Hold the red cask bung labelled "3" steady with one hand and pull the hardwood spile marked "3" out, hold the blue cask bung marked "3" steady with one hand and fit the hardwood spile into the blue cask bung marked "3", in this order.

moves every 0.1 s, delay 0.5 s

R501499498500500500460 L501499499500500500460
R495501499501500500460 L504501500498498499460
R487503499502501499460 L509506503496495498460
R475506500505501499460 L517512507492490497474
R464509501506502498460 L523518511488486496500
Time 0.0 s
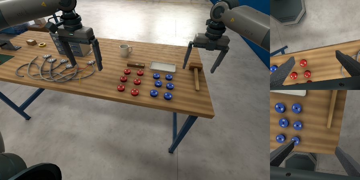C547 R583601380500600500597500475128e622548305 L445589367500600500403500525128e373535322

R456512502508502498471 L528521513485484495500
R453513502508502497500 L531523514484482495500
R451514502508502497500 L532523515484482494500
R451513501508502497500 L532523514484481494500
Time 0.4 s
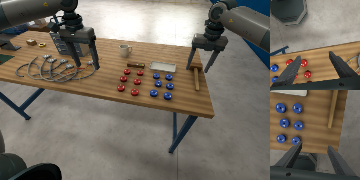C547 R579602380501600502597500474049e621548306 L447591368502600496402503521069e375535324

R451513501509502498500 L532523513484481494500
R452513501509502498500 L532524513484481494500
R452514501509502498500 L533525513485482494500
R452514501508502498500 L533525512485482494500e529522518
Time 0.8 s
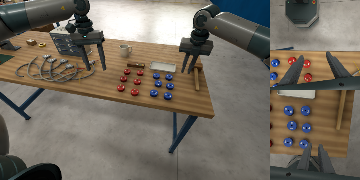C547 R565607380504599510596499472020e616550308 L456598373510597479401511500069e384539332

R452515501508502498500 L533525511484481494500e529521516
R452515501508502497500 L533525511484481494500
R452516501509502497500 L533526510484481494500
R453515502509502497500 L533526509485481494500
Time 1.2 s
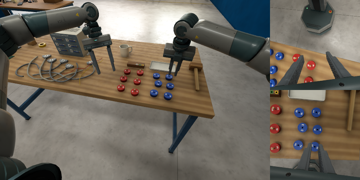C547 R549611381508598520595499469020e608553313 L466606378523591465404515477069e393545339

R453517502509502498500 L532528507485481494500
R453518501509502498500 L531528506484481495500
R454519501508502498500 L530529504484481494500
R454520501508502497500 L530530502484482494500
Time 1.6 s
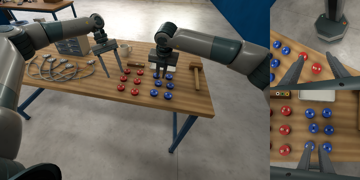C547 R533615382511595528594499467020e597554317 L477614382537581455412515455069e401551343

R458521501508502497500 L528529499485483494500
R463520500508502498500 L524527496486484495500
R472517500506502498500 L519522495489487496500
R480513500505501499500 L514516495492490497500
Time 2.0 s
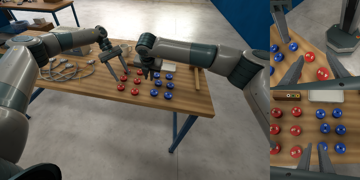C547 R517622383515592537593499464020e584558321 L487623385552569450425510435069e408561346

R488508500 L509509496495493498500
R494504499
hold
hold
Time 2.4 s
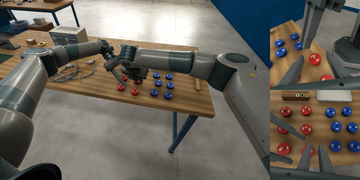C547 R505628383519588544592499462020e572561322 L495632384565558451438502421069e410572345

hold
hold
hold
R501498498 L501498497
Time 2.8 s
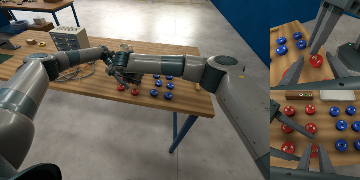C547 R502631383519587546592500461020e568563322 L497635384569554452443500418069e410575345

R502498497
hold
L501498498
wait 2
R500506500 L505506496
R500515500 L508514493
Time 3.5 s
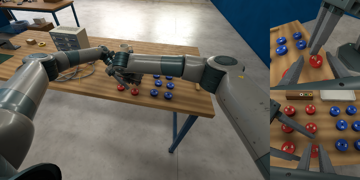C547 R502631383519587546592500462020e568563322 L497635384569554452443500418069e409574345

R499524500 L511523491
R500527500 L511527491
R500525500 L508526493
R501519499 L505521495
R500512498 L503513497
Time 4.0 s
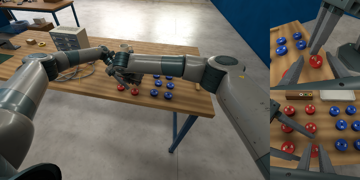C547 R502632383519587546592500461020e568564322 L498636383569554452443500418069e410575345

hold
L501501498501500501500
R501499499501500500480 L500499498501500501460
L500499498501500500460
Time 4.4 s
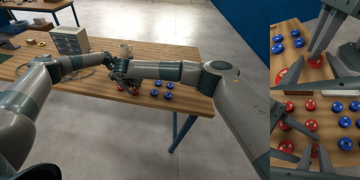C547 R502640384519587546592500461020e567569322 L501644381569554452443500418069e412580344

L500498499500500500460
L500499499500500500490
L500499499500500500490
L500500499500500500490
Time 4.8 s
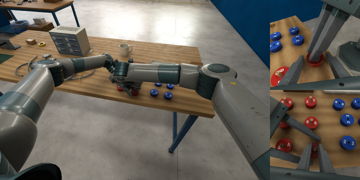C547 R501643383519587546592500461019e567570322 L501647381569554452443500418069e412581344

L500501498
hold
hold
R501497499499493500500
R501495499499485500500
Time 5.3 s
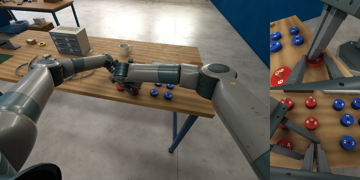C547 R501643383519586547592500462009e567570322 L501647381569554452443500418050e412581344

R500494499499479499500
R500493499500479499500 L500502499
R500492499500491499500
R501492498501505500500
R501491498501517500500
R501491498501520500500
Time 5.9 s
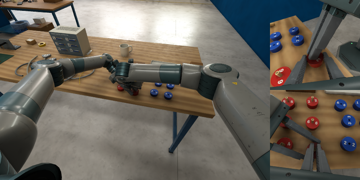C547 R501643383515587547595500470009e571569322 L502647381569554452443500418050e412582344

R501490498500509500500 L499504498
R500488498500495500500
R500484499501487500500
R500480499501486500500e517492499
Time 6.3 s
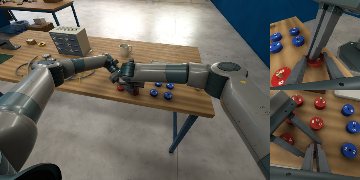C547 R501642384511587548598500478009e571568322 L502646381569553452443500418050e413582344

R500481499500490500500
R499481499
R500486499
hold
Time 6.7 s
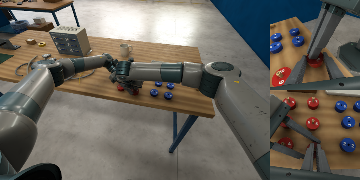C547 R501640384515587547595500470009e571566322 L502647381569554452443500418050e413582344

hold
R501498499
hold
hold
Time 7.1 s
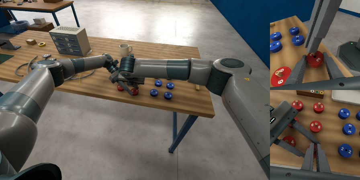C547 R501634384510587549598500481009e574564322 L501647381569554452443500418050e413582344

R500496499 L500500498500500501519
R500494499
R500490499
R502487499 L500495499
R507483501500498500500 L499487501501498500500
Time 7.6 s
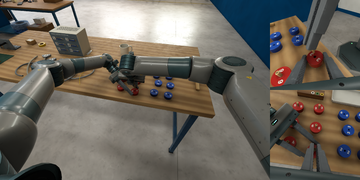C547 R501633384510587549598500481009e574563322 L501647381569554452443500418050e413582344

R515482505500496500500 L498476506501495500500
R528486512501494500500 L506467514501492500500
R540491518501492500500 L518464521500490500500
R548496522501491500500 L534471524500489500500e518486509
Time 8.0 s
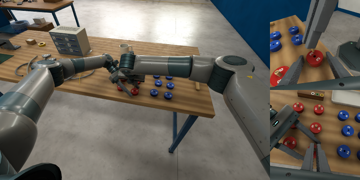C547 R501631384509587549598500481009e574562322 L501647381569554452443500418069e412581344

R551500524500490500500 L546480526500489500500
R551502524501490500500 L553489526500488500500
R550503524501490500500 L555495526500488500500
R550504523501491500500 L556499525500488500500
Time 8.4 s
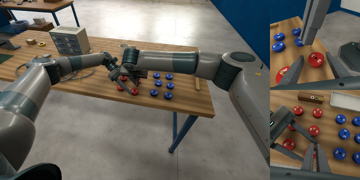C547 R507626386508587549599500485009e582559321 L502640384571555457448500415069e410577344

R549505522501491500500 L555501524501488500500
R543507519501492501500 L548503520501489500500
R534507515501493501500 L539504516501491500500
R521505509 L524503509
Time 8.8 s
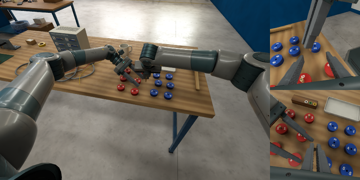C547 R522627395502586550600500497009e595558318 L515634393576555465459500409069e419575348

L512501504
hold
hold
R500499499500500499500 L500499499500499500500
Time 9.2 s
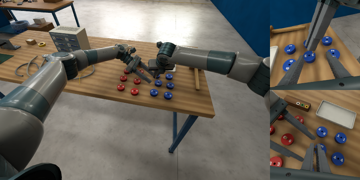C547 R537629402496586551600500507009e605560314 L532635401580555475470500404069e431576350

hold
hold
hold
R500502498 L505505497500500499493
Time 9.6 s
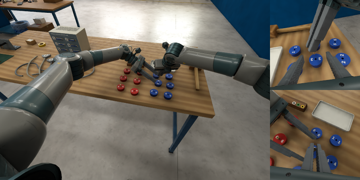C547 R540630404495586551600501509009e607561313 L536636403581555478474500404069e433577350

R500505497 L510512495
R500509497 L514521494
R500510498 L514525494
R500510498 L510525495
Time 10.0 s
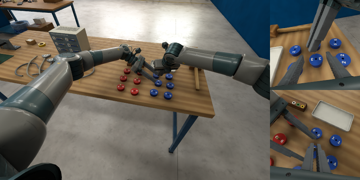C547 R541630404495586551600500509009e606560313 L536636403581555478474500403069e433577350

R500507499 L506519496501499500500
R500504499 L502512497
hold
hold
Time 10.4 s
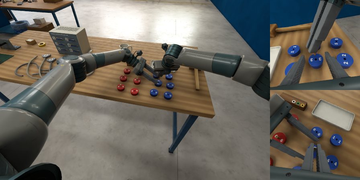C547 R540633404495586551600500509009e606562313 L540641402581554478474500403062e437581350

L500499499500500500460
L500499499500500500460
L501499498500500500460
L501499498500500500490
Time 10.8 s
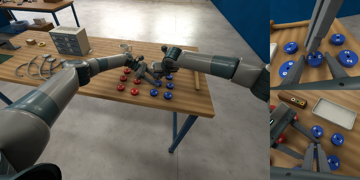C547 R540635404495586551600500509009e606563313 L541647402581554479475500403062e439584349

L500499498500500500490
L500500498500500500490
L500502498
hold
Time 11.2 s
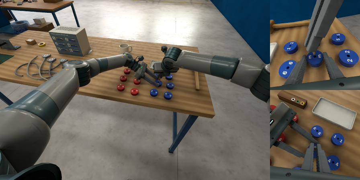C547 R540635404495586551600500509009e606563313 L541647402581554479475500403050e439584349

hold
R500499499
hold
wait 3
R500500499
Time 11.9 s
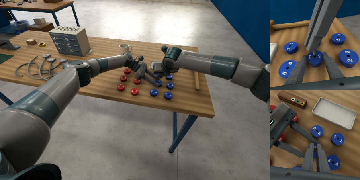C547 R540635404495586551600500509009e606563313 L541647402582554479475500403050e439585349

R501503499500500501500
R501505499
R502506499
R501506499
R500507499
R500507499
R500507499
R500507499
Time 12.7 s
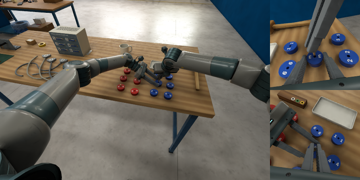C547 R541636404495586551600501509009e606564313 L541647402582554479475500403050e439585349

R500507498
R500507498
R500507499
R501507499
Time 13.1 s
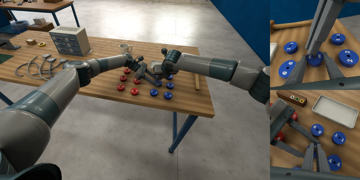C547 R541639404495586551600501509009e606566313 L541647402582554479475500403050e439585349

R501507499
hold
hold
R501499499 L500499499500500500500
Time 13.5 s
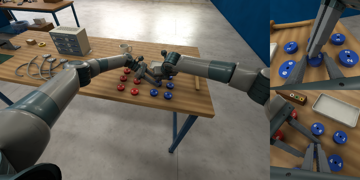C547 R540641404495586551600501509009e606567313 L541647402582554479475500403050e439585349

hold
hold
hold
hold
hold
